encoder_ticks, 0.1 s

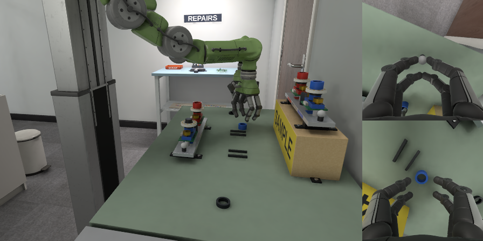R joints -37 27 20 43 145 109 52, 506 117 54, -1 -1 -100, -64 77 0, 45, tips 18 -30 147, 18 31 147, -18 31 147, -18 -30 147. L joints 19 1 33 66 137 124 -42, 493 339 60, 0 0 -100, 94 34 0, 13, tips 19 14 146, 18 -15 146, -18 -6 142, -18 5 142. Torso joints 819. Base. Camera 471 -873 366, -22 92 -33, 97 22 -2
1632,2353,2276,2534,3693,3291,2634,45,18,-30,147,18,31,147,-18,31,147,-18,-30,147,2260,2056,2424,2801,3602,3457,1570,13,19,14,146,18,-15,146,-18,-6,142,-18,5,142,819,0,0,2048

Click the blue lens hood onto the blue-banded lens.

1636,2379,2262,2491,3720,3240,2625,45,18,-31,147,18,31,147,-18,31,147,-18,-31,147,2260,2057,2417,2809,3601,3460,1568,0,19,1,141,18,4,138,-18,2,138,-18,-3,138,819,0,0,2048
